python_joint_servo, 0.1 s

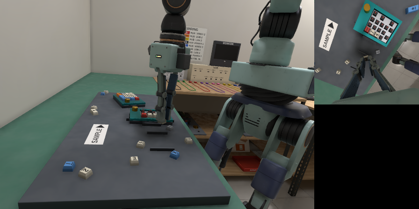R joints -29 43 -38 115 45 38 32, 472 -12 86, 1 1 -100, -94 -33 -1, 13. Torso joints 409. Camera 748 374 253, -52 -80 -29, -85 52 10
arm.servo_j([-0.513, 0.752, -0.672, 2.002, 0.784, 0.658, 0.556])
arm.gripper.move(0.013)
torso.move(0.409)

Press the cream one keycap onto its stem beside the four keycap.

arm.servo_j([-0.346, 0.678, -0.567, 2.074, 0.678, 0.582, 0.100])
arm.gripper.move(0.000)
